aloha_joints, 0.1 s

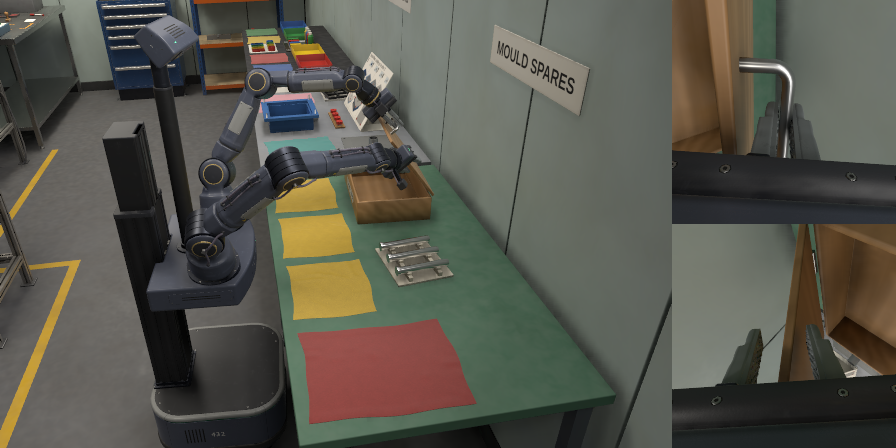R joints 0 46 28 70 -2 18 -94, 704 31 205, 64 64 -42, -67 19 -72, 40. L joints -7 31 9 60 -36 53 -72, 689 203 277, 68 0 -73, 73 0 68, 10. Torso joints 407. Base. Camera 314 -1564 948, 8 86 -51, 99 -10 -2
[-0.124, 0.540, 0.160, 1.050, -0.634, 0.922, -1.258, 0.09, -0.005, 0.799, 0.482, 1.227, -0.029, 0.314, -1.637, 0.36, 0.407, 0.000, 0.000, 0.000]

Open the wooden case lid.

[-0.124, 0.544, 0.160, 1.049, -0.634, 0.919, -1.257, 0.19, -0.006, 0.800, 0.481, 1.225, -0.029, 0.315, -1.636, 0.36, 0.407, 0.000, 0.000, 0.000]
